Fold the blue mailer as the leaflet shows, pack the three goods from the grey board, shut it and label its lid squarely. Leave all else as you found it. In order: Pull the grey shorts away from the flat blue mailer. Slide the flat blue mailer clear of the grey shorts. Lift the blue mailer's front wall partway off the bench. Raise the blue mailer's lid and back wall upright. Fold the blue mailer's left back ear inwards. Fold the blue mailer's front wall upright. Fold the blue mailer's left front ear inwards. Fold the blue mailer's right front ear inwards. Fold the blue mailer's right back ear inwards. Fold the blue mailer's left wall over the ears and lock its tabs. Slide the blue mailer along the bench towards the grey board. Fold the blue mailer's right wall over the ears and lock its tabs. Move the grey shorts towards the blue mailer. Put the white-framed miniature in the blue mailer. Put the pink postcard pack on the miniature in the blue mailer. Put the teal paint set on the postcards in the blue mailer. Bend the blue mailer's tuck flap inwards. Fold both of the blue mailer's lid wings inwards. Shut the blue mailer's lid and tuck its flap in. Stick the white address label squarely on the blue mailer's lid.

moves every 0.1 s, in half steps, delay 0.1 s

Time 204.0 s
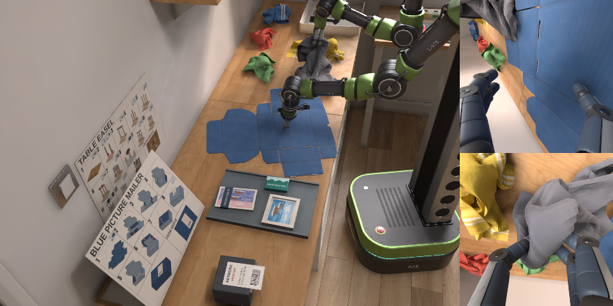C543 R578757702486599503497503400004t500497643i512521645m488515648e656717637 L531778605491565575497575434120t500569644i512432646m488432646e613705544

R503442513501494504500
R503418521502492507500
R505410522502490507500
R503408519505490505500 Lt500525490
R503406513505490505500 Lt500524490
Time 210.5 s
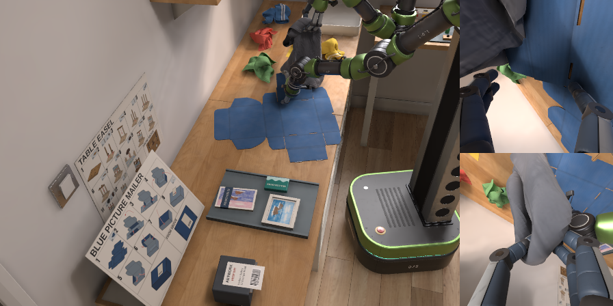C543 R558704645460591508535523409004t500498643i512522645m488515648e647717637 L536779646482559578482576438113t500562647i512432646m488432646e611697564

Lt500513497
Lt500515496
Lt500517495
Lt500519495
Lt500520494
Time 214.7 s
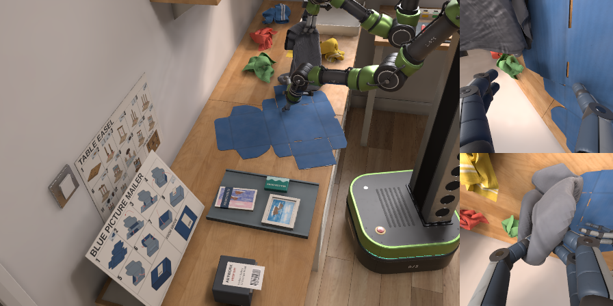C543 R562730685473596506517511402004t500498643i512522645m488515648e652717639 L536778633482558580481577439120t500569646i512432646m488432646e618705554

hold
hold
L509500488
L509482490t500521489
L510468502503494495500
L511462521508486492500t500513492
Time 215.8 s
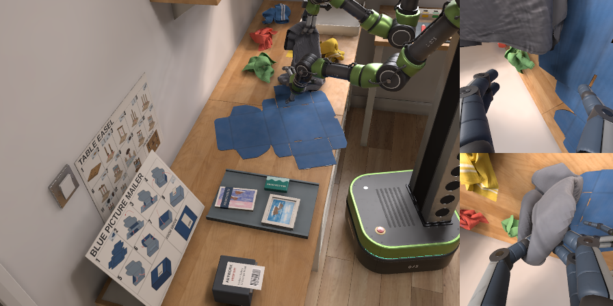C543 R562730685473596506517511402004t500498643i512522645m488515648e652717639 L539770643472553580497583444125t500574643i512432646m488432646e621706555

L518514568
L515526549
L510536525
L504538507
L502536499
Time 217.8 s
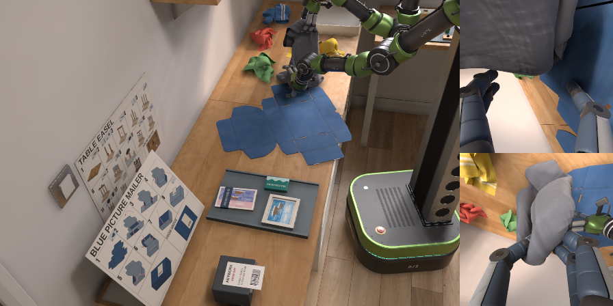C543 R560724680470595507520513403004t500498643i512522645m488515648e652717639 L541777655470553579500583444112t500561648i512432646m488432646e614698567

R474442446506488508500 Lt500537483
R474444446504488507500 Lt500537482
R472442446504488509500 Lt500538481
R472444446504488509500
R474446448504490507500
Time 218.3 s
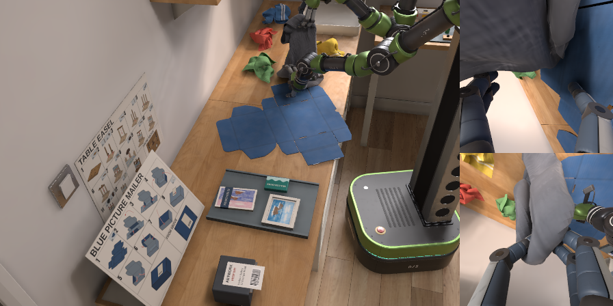C543 R556712669463593508527519406004t500498643i512522645m488515648e648717639 L541777655470553579500583444113t500562647i512432646m488432646e614698567

R480462464503492505500
R486478480
R493492494
R496496499
hold
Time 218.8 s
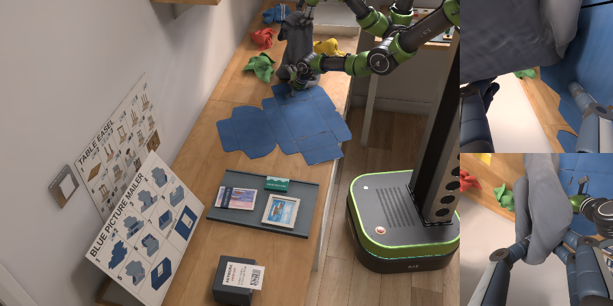C543 R553706663460591508530521407004t500498643i512522645m488515648e644717639 L541777655470553579500583445114t500563646i512432646m488432646e614698567

hold
hold
hold
R493500502
R491500504
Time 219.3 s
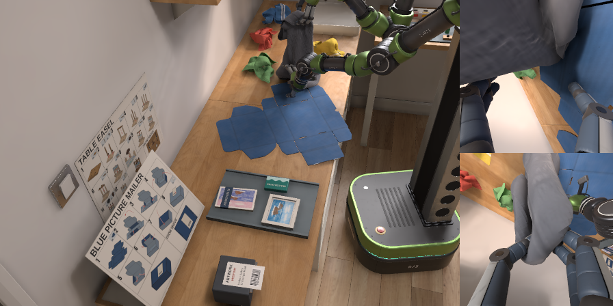C543 R553706663460591508530521407004t500498643i512522645m488515648e643717639 L541777655470553579500583445114t500563646i512432646m488432646e614698567

hold
R493500502
hold
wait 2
R498496501
R498490501
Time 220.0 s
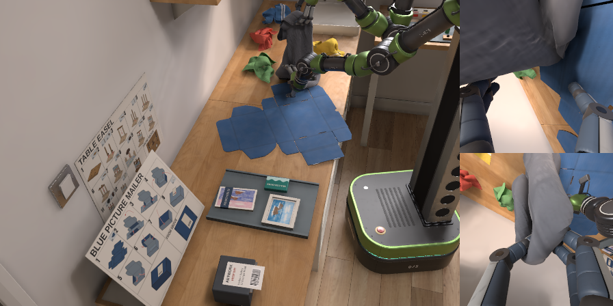C543 R552706663460591508530521407004t500498643i512522645m488515648e643717639 L541777655470553579500583445114t500563646i512432646m488432646e614698567

R496486501
R496484499
R496484499
R498484500
R498482500
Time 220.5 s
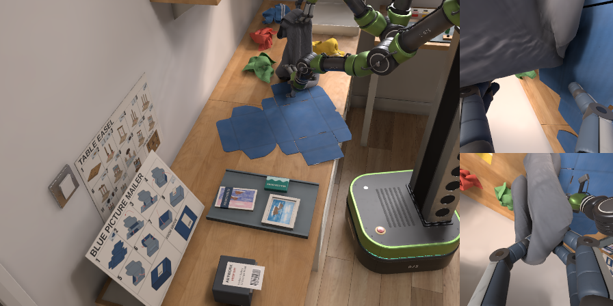C543 R552704663460591508530521407004t500498643i512522645m488515648e641716639 L540777655470553579500583445114t500563646i512432646m488432646e614698567

R498482501
R496480501
R496480501t500515492
R498480500
R498480500
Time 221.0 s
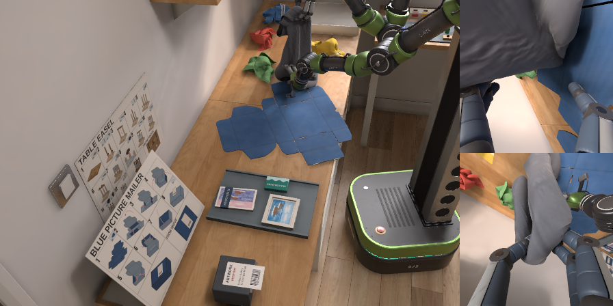C543 R552701664460591508530521407004t500498643i512522645m488515648e639716639 L540777655470553579500583444114t500563646i512432646m488432646e614698567

R499478498i500492498
R498478500m500477491
R498478500
R500474500
R500474498t500516491i500491497
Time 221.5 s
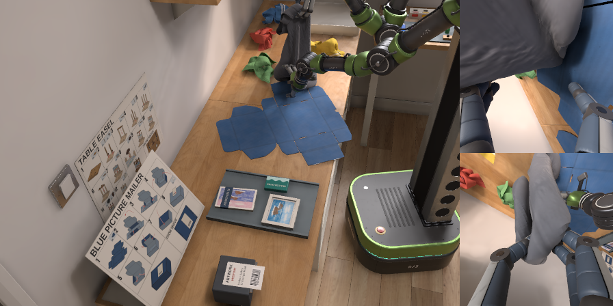C543 R552698663460591508530521407004t500498644i512522646m488516649e636716639 L540777655470553579500583444114t500563646i512432646m488432646e614698567

R500474498m500476490
R500472498 Li500500501
R500472500
R500472500t500516491 Li500501501
R500498500i500490497 L498500500500500500500
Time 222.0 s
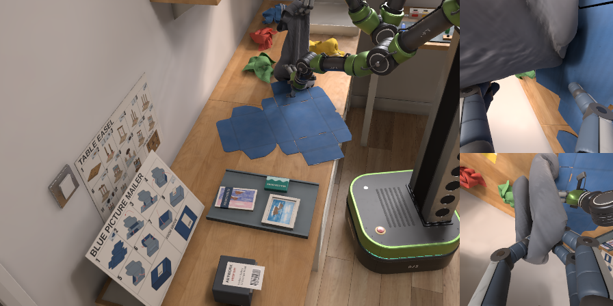C543 R552694663460591508530521407004t500498644i512522646m488516649e633715639 L540777655470553579500583444114t500563646i512431647m488432646e614698567

Li500502500
L500504498
Lt500527486
Lt500520489
Lt500517491i500498499
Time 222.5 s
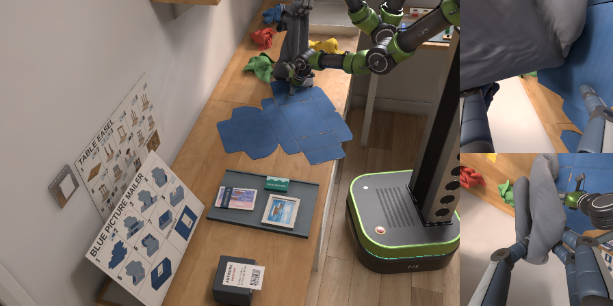C543 R552695664460591508530521407004t500498644i512522646m488516649e633715639 L539774657470554578501582443126t500580641i512434647m488432646e614697568

Lt500514492
Lt500512494
Lt500511495i500498499
Lt500510495i500498499
Lt500510496
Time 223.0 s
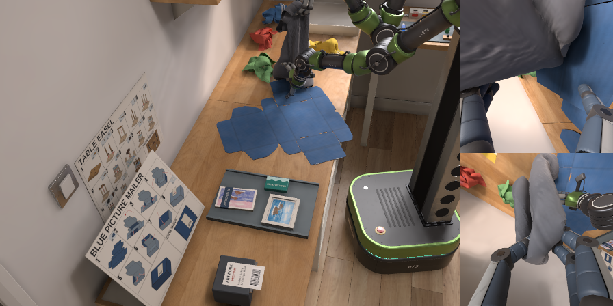C543 R552695664460591508530521407004t500498644i512522646m488516649e633715639 L539775656470555578501582443126t500577643i512433647m488432646e614697567

Lt500509496i500498500
Lt500508497
Lt500507497
Lt500506497
Lt500506497i500501500
Lt500506497
Lt500506497i500502500
Lt500507497
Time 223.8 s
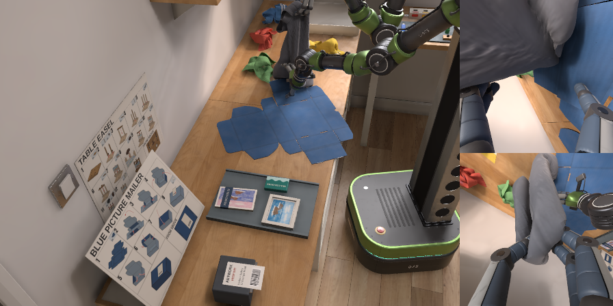C543 R552695663460591508530521407004t500498644i512522646m488516649e633715639 L539775655470555578501582442123t500571645i512431646m488432646e614698567

Lt500508497
hold
Li500501501
hold
hold
hold
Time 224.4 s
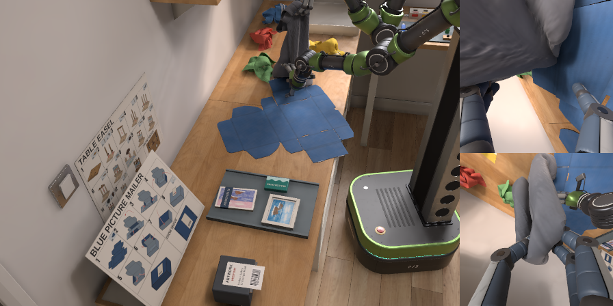C543 R552695664460591508530521407004t500498644i512522646m488516649e633715639 L539775656470554578500582443120t500569645i512432647m488432646e614698567

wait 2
R520522517499504498500
R536550538496508493500
R552572556494512490500 Lt500510497
R557580561493514488500
R561590562493514488500t500517491 Li500499499
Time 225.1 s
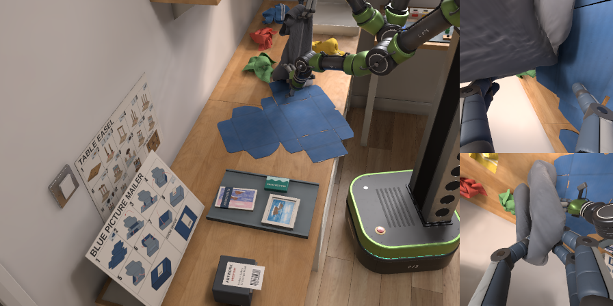C543 R557703670464593507527518405004t500498644i512521646m488516649e640716640 L539776656470554579500583444120t500569646i512433647m488432646e614698567

R563592561493514488500
R570594560495514488500
R573590561494514490500
R575588562494514490500
R573588561494514490500
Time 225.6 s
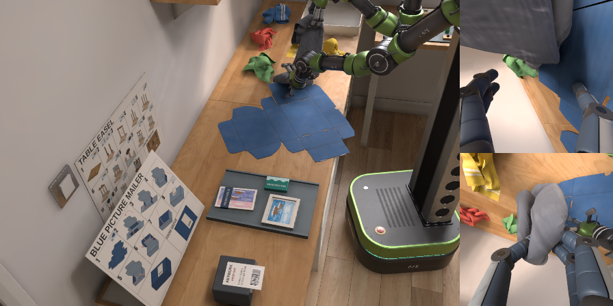C543 R570722683472596506519511402003t500498644i512521646m488516649e656717637 L539776656470553579499583444120t500569646i512432646m488432646e614698567

R564594551496514491500
R552602538496512491500
R541608525498512491500
R535612517498512491500 Lt500509496
R532614514498514491500
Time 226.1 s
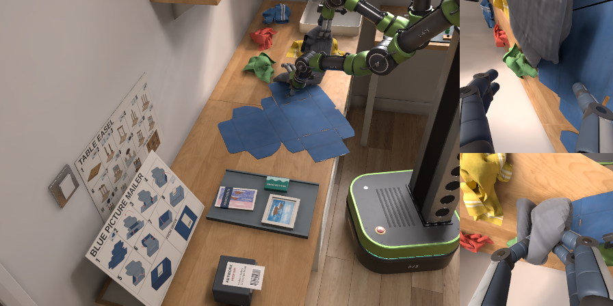C543 R582743692478598504511506401003t500498644i512521646m488516649e666716631 L539776656470553579499583444120t500569646i512432646m488432646e614698567

R530612514498514491500 Lt500509496
R521604505498510493500
R514596495497508495500
R505588487499506496500
R500584484499504496500
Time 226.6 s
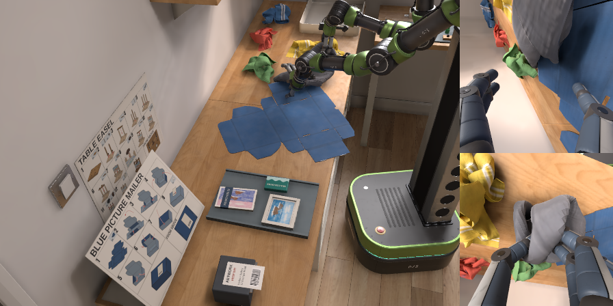C543 R586765693484599503504504400003t500499644i512521645m488516649e669716629 L539776656470553579499583444120t500569645i512432646m488432646e614698567

R498582483499504496500m500475489
R498576485499504498500
R499554487
Lt500509497
R503510497
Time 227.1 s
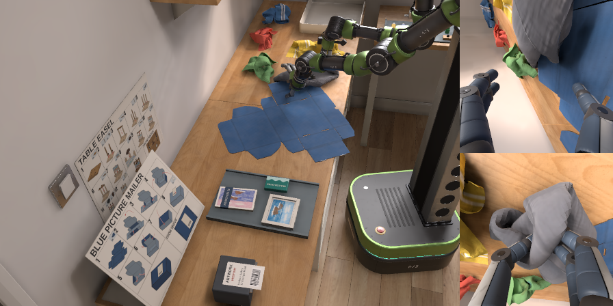C543 R586780691486599503501503400003t500499644i512521645m488516649e669716630 L539776656470553579500583444120t500569645i512432646m488432646e614698567

hold
hold
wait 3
R504496499
R505496497
hold
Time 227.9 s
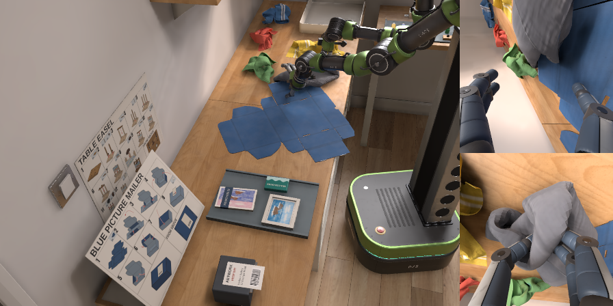C543 R586780690486599503501503400003t500499644i512521645m488516649e669716630 L539776656470553579500583444120t500569646i512432646m488432646e614698567

hold
R502498499
Lt500510496
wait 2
Lt500510497
Rt500513492i500493497m500478490 L507500496
Rt500497498i500500499m500492495 L507484496
Rt500476501i500508501m500509497 L508468483499500498500
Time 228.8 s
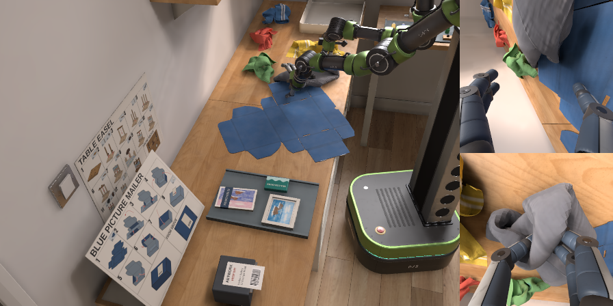C543 R587780690486599503501503400003t500498644i512521645m488516649e670716629 L540776656470553579500583444121t500570646i512432646m488432646e614698567

Rt500471502i500512502m500517498 L508454459494496501500
Rt500471502i500512502m500520499 L511446429489494501500t500497500
Rt500485500i500506500m500512499 L517452399485492502500t500492502
Rt500494500i500502500m500504500 L522464380486494499500
L524482370489496495500t500495502
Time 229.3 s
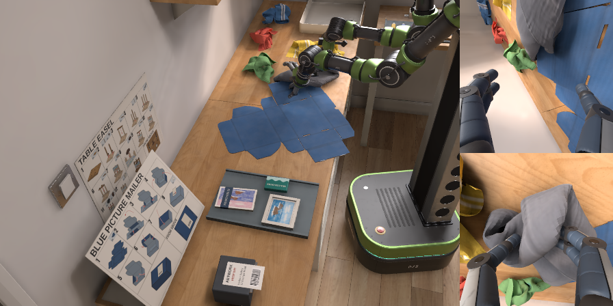C543 R587780690486599503501503400051t500465645i512533647m488533646e670716629 L541767644467558574501579439123t500572644i512432646m488432646e622705559

Rt500501500 L529496367494498490500
L529504365497498487500
L532508364499500487500
L532508364499500487500
R502488499 L529514382499500487500
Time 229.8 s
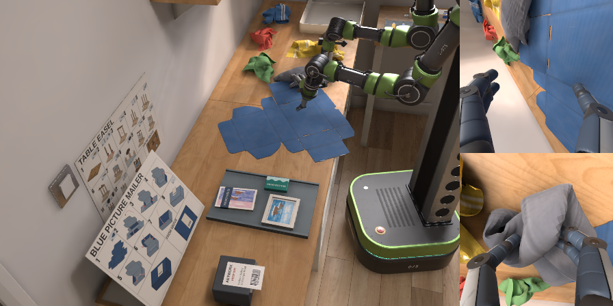C543 R586780690486599503501503400050t500466645i512533647m488533647e670716629 L547767617471564571508576435120t500569646i512432646m488432646e633713543

R502466499 L520526418
R502444499 L513538456
R500430500 L506542483
R500424500 L503532495
R500422500 L502520499
